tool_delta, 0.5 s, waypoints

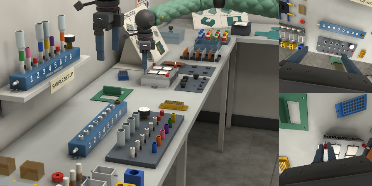R 25 589 2002, 0 100 0, -1 0 100, 13. L -91 349 1339, 0 100 0, 31 0 95, 110. Base. Camera 678, 0 34 94, 100 0 0

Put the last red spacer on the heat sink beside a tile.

R500500521500500500495 L500500500500500500500 B500500500
